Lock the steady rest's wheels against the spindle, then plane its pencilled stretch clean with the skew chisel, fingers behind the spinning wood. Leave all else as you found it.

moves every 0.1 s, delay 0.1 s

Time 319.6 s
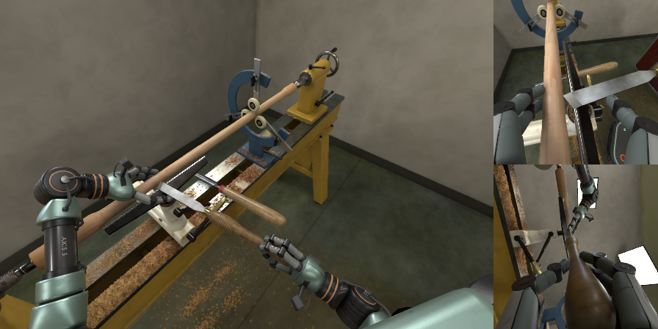C546 R510635308416485552516401498012t500485643i512513645m488515645e588614210 L436630351561562550560505420090t500554645i512447646m488447647e422621251 E483546

hold
R500499500 Lt500499500
R500499500 L502501498i500502501
hold
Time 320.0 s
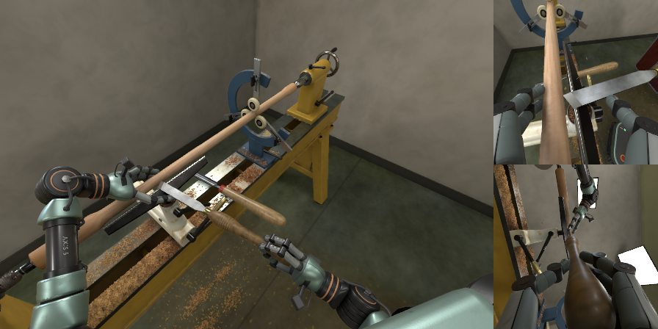C546 R510635308416485552516401498012t500485643i512513645m488515645e589614210 L436630351561562550560505420090t500554645i512447647m488447646e423621251 E483546

R500499500
L502502498
R500499500
hold
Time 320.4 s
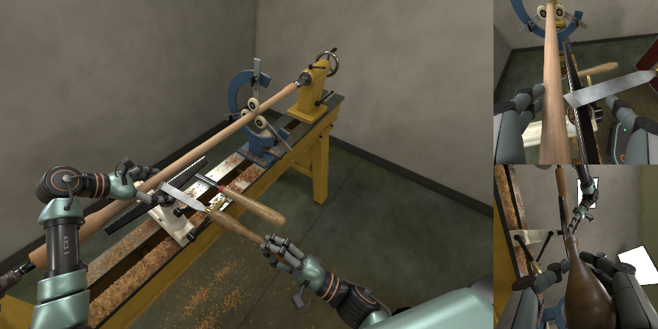C546 R511635308416485552516401498012t500485643i512513645m488515645e589614210 L436630352561562550560505420090t500554645i512447647m488447646e423621251 E483546

R500499500
L502502498i500503500m500508501
R501499500
hold
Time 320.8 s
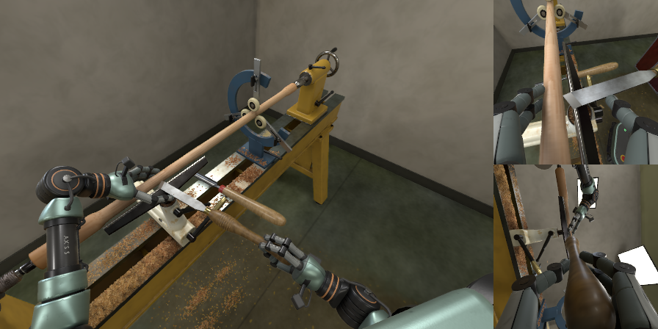C546 R511635309416485552516401498012t500485643i512513645m488515645e589614210 L436630352561562550560505420090t500554645i512447647m488447647e423621251 E483546

L502502499
R500498500 Li500502500
hold
R500499500
